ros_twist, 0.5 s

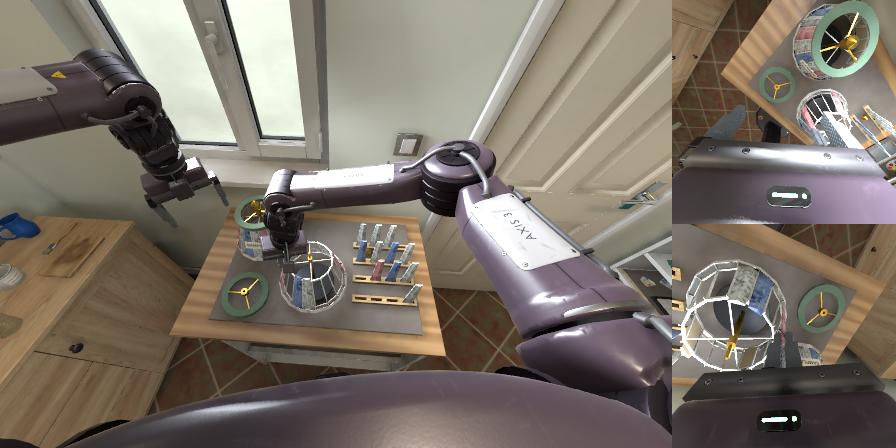R 464 110 231, 3 20 -98, -21 96 19, 4. L 533 283 400, 0 0 -100, 49 -87 0, 110. Base. Camera 133 -6 806, 62 -7 -78, -11 -99 0

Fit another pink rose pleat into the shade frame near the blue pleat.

right_twist: {linear: {x: 0.000, y: 0.004, z: -0.019}, angular: {x: 0.00, y: 0.00, z: 0.00}}
right_gripper: {position: 0.000}
left_twist: {linear: {x: 0.000, y: 0.000, z: 0.000}, angular: {x: 0.00, y: 0.00, z: 0.00}}
left_gripper: {position: 0.110}
cmd_vel: {linear: {x: 0.000, y: 0.000}, angular: {z: 0.000}}
